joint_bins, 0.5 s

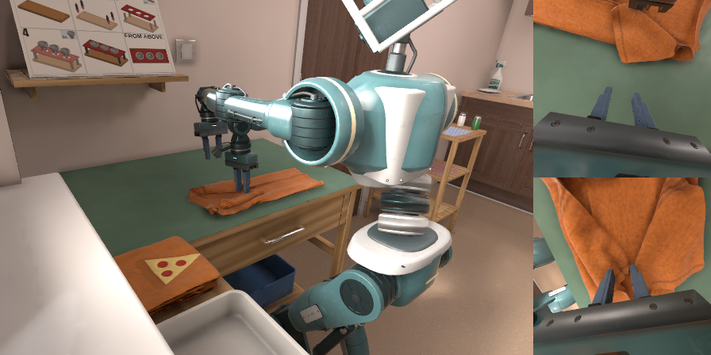R joints 77 -10 -93 62 87 -86 -23, 416 123 30, -15 -1 -99, 98 10 -15, 28. L joints 86 1 -96 23 98 -95 -159, 600 123 87, -21 1 -98, 3 100 0, 36. Torso joints 352. Base. Camera -413 746 516, 69 -60 -39, -63 -77 7

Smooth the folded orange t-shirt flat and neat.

125 126 126 124 126 130 124 64 128 128 128 128 128 128 128 83 128 128 128 128
